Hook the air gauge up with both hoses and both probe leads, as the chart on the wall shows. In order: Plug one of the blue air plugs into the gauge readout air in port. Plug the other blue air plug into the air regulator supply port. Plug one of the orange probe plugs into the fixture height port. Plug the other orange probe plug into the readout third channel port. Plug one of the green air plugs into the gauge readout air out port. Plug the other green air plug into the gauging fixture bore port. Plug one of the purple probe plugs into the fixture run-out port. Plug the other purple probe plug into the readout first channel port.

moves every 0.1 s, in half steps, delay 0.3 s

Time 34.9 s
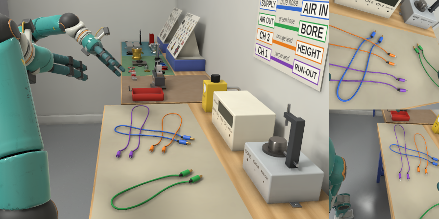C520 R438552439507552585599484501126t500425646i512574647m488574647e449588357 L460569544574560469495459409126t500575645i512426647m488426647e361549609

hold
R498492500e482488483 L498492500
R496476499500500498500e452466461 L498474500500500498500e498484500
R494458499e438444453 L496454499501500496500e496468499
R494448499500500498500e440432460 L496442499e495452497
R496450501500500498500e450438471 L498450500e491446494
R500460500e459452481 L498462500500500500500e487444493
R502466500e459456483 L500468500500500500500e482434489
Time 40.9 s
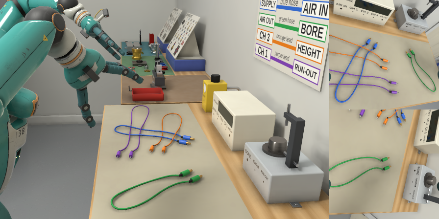C520 R475566435545576546565436542126t500425646i512574647m488574647e426551343 L460553543574560469495459409126t500575645i512426647m488426647e356523604

R544544435437476471500e488472497
R535538437442476477500e488478497 Le500498500
R528530441447478482500e486482497
R520524445452480486500e488484499
R514524454459484490500e492490500
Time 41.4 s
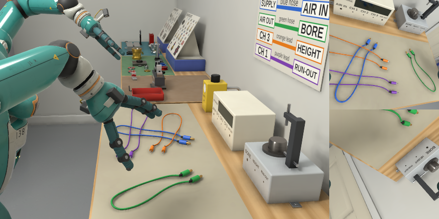C520 R491582417564576513531459586126t500425646i512574647m488574647e423542342 L460553543574560469494459409126t500575645i512426647m488426647e356524605

R511514464467488493500e492486498
R509510473474490495500
R504506483485494496500
R500502492492498498500
hold
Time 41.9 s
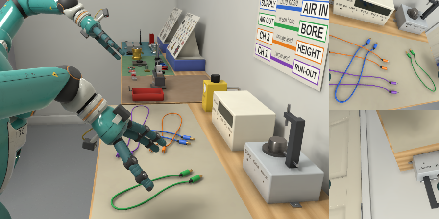C520 R497588403572569494511497599126t500425646i512574647m488574647e419538341 L460553543574560468494459409126t500575645i512426647m488426647e356524604

hold
hold
R500500500 L500498500498500500500
L499496496492500500500
L499490487482500499500
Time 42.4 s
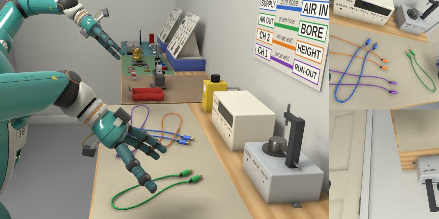C520 R498589401574567491508505600126t500425646i512574647m488574647e419537341 L460553543574560468494459409126t500575645i512426647m488426647e356524604

L498484483471502499500
L499476479464502497500
L500466475453502496500
L501454473443502496500e494538515
L502442476433502495500e498548516
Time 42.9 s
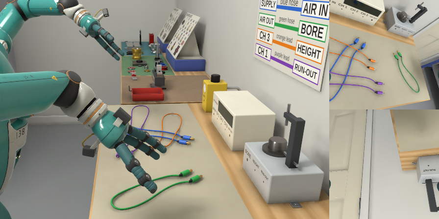C520 R498589401574567491508505600126t500425646i512574647m488574647e419537341 L460551541574554460494447415126t500575645i512426647m488426647e355526605

L504432483425502493500e502554515
L512426495419500495500e509558515
L517418506414498496500
L523420522409496499500
L532428537404494504500
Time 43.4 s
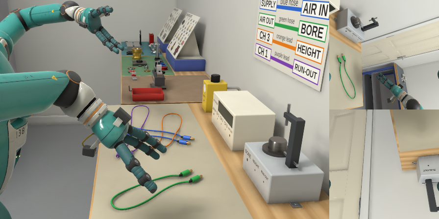C520 R498589401574567491508504600126t500425646i512574647m488574647e419538341 L460536534575520437489410457126t500575645i512426647m488426647e354537609

L544448546402494512500e547570504
L554474547404494519500e558570499
L568504542406492527500e568564493
L577534528412492537500e576556487
L580564504422496548500e582546478
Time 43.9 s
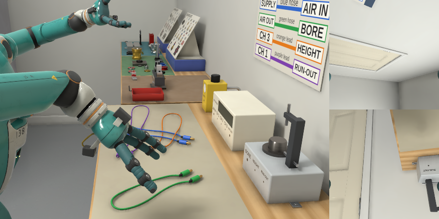C520 R497589401574567491508505600126t500425646i512574647m488574647e419538341 L470514543579464451492414550126t500575645i512426647m488426647e362555611

L579590475434498557500e588536473
L568610443447500563500e591524468
L551624416460502568500e591514461
L528628398472506569500e587502458
L506628388486508569500
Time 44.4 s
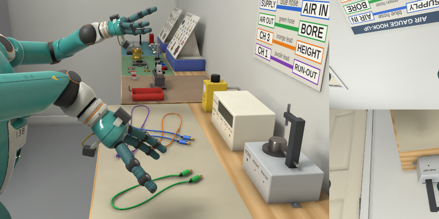C520 R498589401574567491508505600126t500425646i512574647m488574647e419538341 L491530544595476481513473596126t500575645i512426647m488426647e384569607

L483626390497510567500
L462612397506512564500e570482452
L449602410514512557500e563476454
L443588425520512551500e557474455
L442576444522512543500e548478457
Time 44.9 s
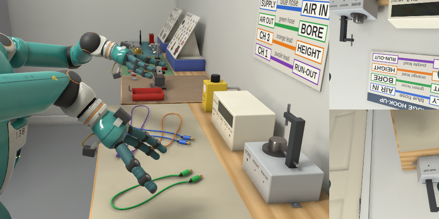C520 R498589401574567491508505600126t500425646i512574647m488574647e419538341 L494567515591534475525503597126t500575645i512426647m488426647e408571595

L445560459522510535500e541478463
L449548472521508530500e533480467
L461532482517506523500e523484473
L474520489512504516500e515488481
L485512494508504508500
